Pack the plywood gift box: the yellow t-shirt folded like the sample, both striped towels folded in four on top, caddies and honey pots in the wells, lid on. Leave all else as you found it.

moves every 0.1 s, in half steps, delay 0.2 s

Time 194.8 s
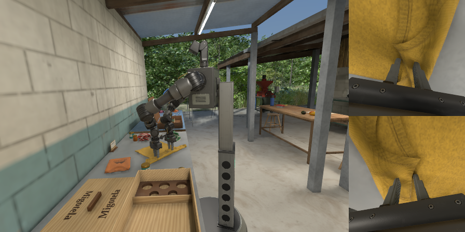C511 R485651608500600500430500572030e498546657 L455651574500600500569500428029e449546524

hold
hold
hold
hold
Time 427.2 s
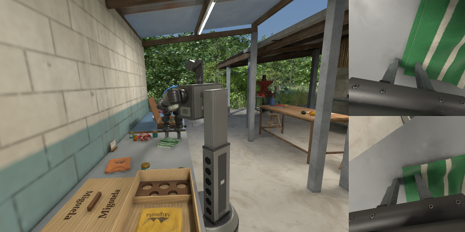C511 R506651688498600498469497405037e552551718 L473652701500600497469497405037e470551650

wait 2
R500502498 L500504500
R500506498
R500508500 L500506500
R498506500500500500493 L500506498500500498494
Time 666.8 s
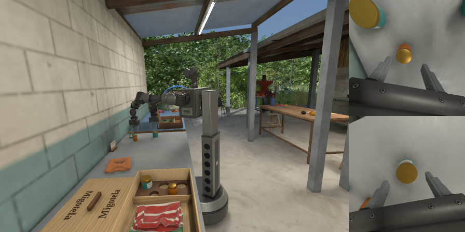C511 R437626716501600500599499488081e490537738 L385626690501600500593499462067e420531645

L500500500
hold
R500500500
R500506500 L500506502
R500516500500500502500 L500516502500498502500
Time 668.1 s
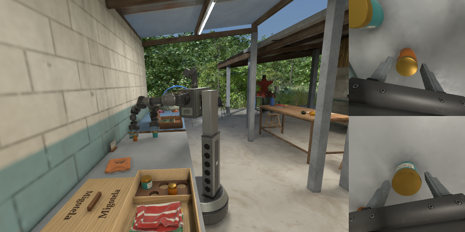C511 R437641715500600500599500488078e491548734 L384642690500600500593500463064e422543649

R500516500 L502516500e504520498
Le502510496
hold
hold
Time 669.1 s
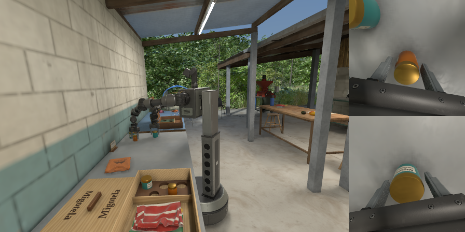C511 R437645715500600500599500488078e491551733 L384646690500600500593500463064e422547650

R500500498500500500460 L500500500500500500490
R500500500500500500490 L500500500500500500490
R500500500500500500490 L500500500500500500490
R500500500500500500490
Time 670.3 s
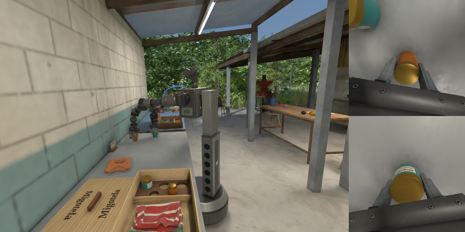C511 R437644715500600500599500488059e491551733 L384645690500600500593500463047e422547650

R502482500 L502482500
hold
R500498500
L500498500
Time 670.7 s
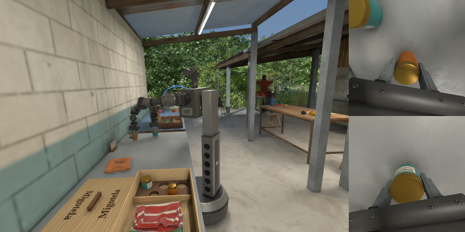C511 R438641715500600499599500488059e491548735 L384641690500600500593500462047e421544648

hold
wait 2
L502498500
hold
hold
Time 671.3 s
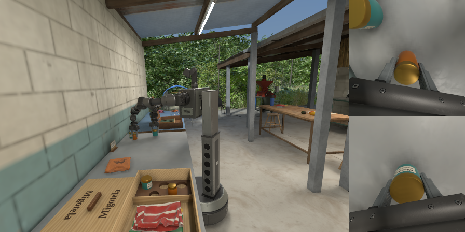C511 R437641716500600499599500488059e491548735 L384641690500600500593500462047e421544648

hold
R502482502 L502480500
R504464504 L504460500
R507438507 L506434501
R511422509502500500500 L512422499
R513414511 L514414501
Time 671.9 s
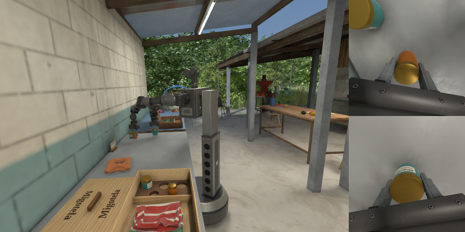C511 R438635716500600499599500488059e491544738 L385635690500600500593500462047e420539646

R519420514500502498500e507432537 L520420506
R528442523500508498500e512436543 L532438519
R541460532500514498500e519450558 L549458535500504498500
R552478541500520500500e525466573 L562476546500506498500
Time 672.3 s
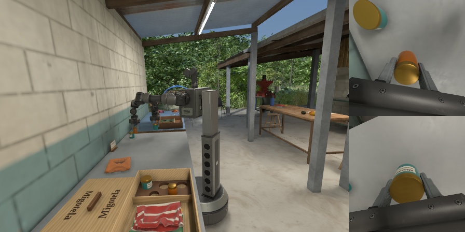C511 R441620719500600500599500486059e492531746 L388620691500600500593500463047e419529643

R558486548500522500500e531468577 L569486553500508500500
R560490548500522500500e531472571 L571488557500508500500
R560490548500522500500 L571490555500508500500
R558490546500522500500e536484568 L571490553500508500500
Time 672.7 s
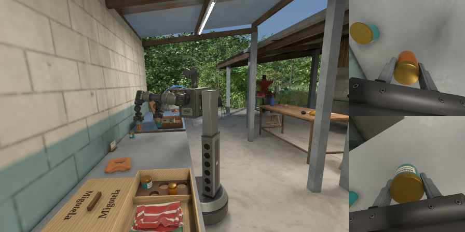C511 R452617727500600501596500473059e498525760 L401617701500600500591500458047e421527647

R558490546500522498500e537476560 L571490553500508500500
R560490546500522498500e539476558 L571490555500508500500
R560490546500522500500e543482560 L571490555500508498500
R560492546500522500500e544490560 L571490555500506498500e529480553
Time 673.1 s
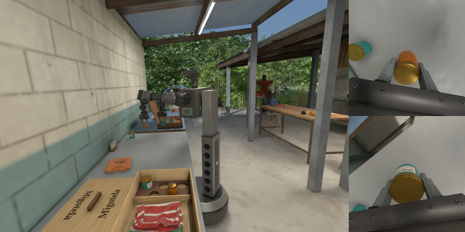C511 R463615736500600501591500459059e505521772 L414615712500600500589500453047e424526655

R558490546500522500500e545490556 L571488555500506500500e533474553
R558488548500522498500e547492555 L569488555500508500500e535478554
R560490546500522498500e549490553 L571490553500508500500
R560490546500522500500 L569490553500508500500
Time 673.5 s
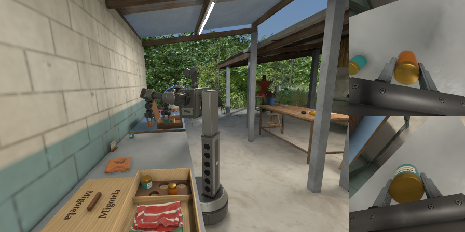C511 R474613745500600500584500445059e514519784 L428613722500600500586500449047e430522665

R558490544500520500500 L569490553500508500500
R550492541500518500500 L562492548500506500500
R543492534500516498500 L553492539500504500500
R532494525500512498500 L538494528500504500500
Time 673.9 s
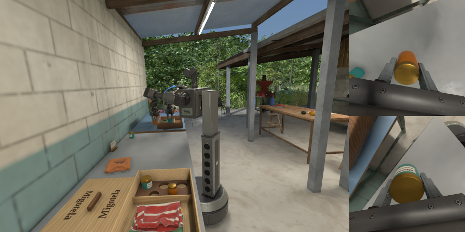C511 R484612753500600500576500436059e521518791 L439612731500600500584500445047e436522673

R521496514500508500500 L524496518
R509498507500504500500 L513498509
L506498503
hold
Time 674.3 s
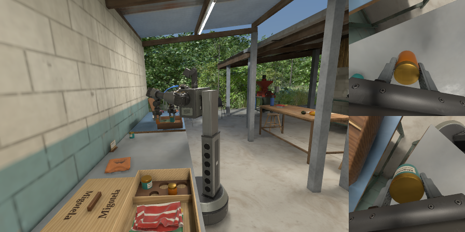C511 R490611758500600500571500430059e529518797 L447611737500600500583500444047e441522679

hold
hold
hold
B497500500
B490500500
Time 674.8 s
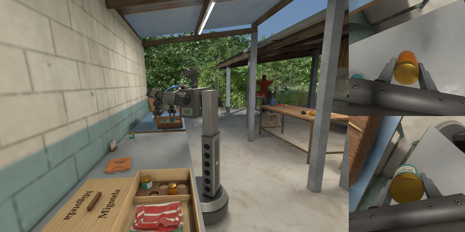C511 R490611758500600500571500430059e528518797 L447611737500600500583500444047e441522679

B479500500
B468500500
B458500500
B449500500
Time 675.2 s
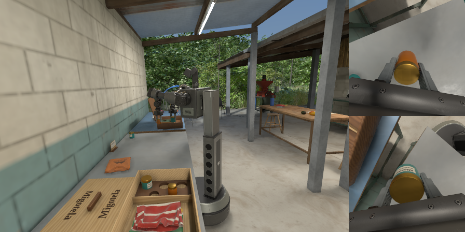C511 R494612755501600500571499430059e532518795 L451612734501600499583499444047e445522677

B440500500
B437500500
R502498498 B432500500
B431500499
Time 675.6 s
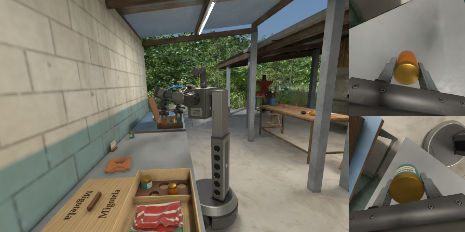C511 R516611740500600500571500430059e555518779 L473611719500600500583500444047e468522661

B432500499
B434500499
B439500500
B445500500
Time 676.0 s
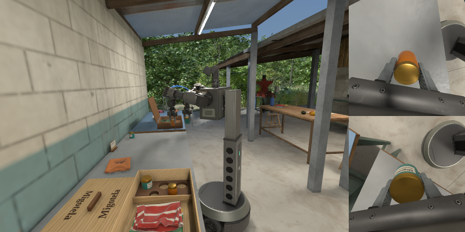C511 R540611723500600500571500430059e579518763 L497611703500600500582500443047e491522645

B452500500
B462500500
B472500500
B483500500
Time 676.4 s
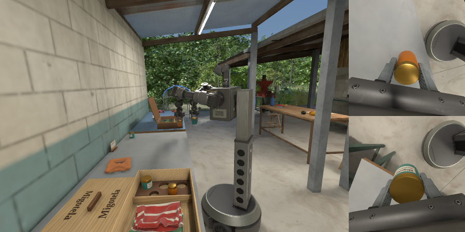C511 R557611711500600500571500430059e596518751 L514611691500600500582500443047e508522633

hold
B500500504
B501500512
B500500521
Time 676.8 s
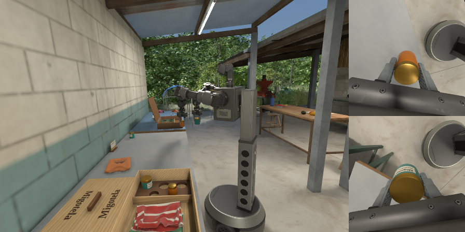C511 R560611709500600500571500430059e599518748 L517611688500600500583500444047e512522631

B500500529
R501496494 L501496494 B500500536
L498498496 B500500543
B500500550
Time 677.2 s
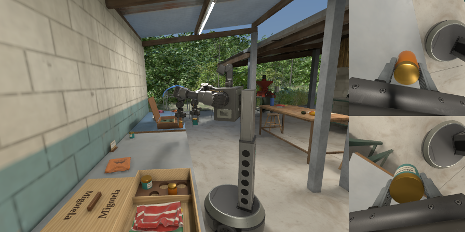C511 R553611703500600500576500435059e588518746 L511611679500600500587500450047e510522621

B500500555
R500498498 L500498498 B500500562
B500500567
B500500572
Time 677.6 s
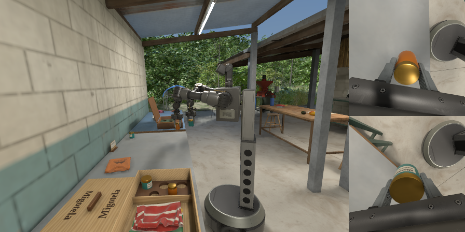C511 R539611689500600500586500449059e567518737 L502611659500600500594500465047e510522602

L500498498 B500500577
B500500580
B500500582
R502498498 B500500584
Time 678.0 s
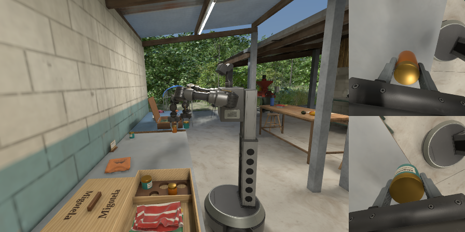C511 R523611667500600500595500469059e541518719 L494611629500600500599500486047e515522575

B500500585
L502498498 B500500586
B500500588
B500500586
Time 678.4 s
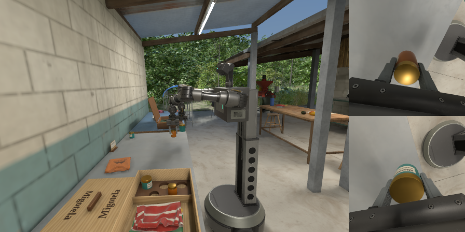C511 R513611638500600500600500493059e517518693 L494611594500600500599500511047e527522547

B500500583
B500500583
B500500578
B500500575
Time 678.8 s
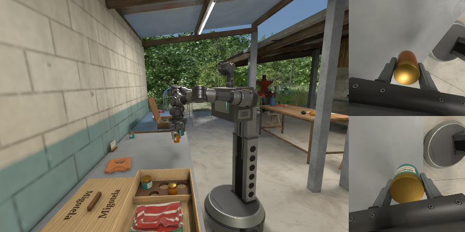C511 R510611608500600500598500518059e500518662 L502611561500600500594500535047e546522523

B500500571
B500500565
L500498502 B500500561
B500500554
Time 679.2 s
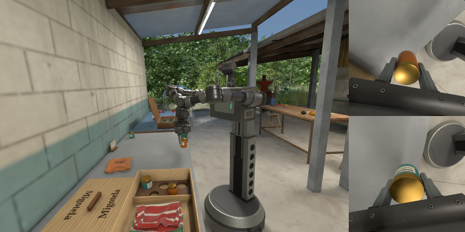C511 R513611585500600500593500536059e493518640 L514611537500600500585500552047e561522510

L500498504 B500500548
B500500540
B500500533
R500500504 L500498502 B500500525
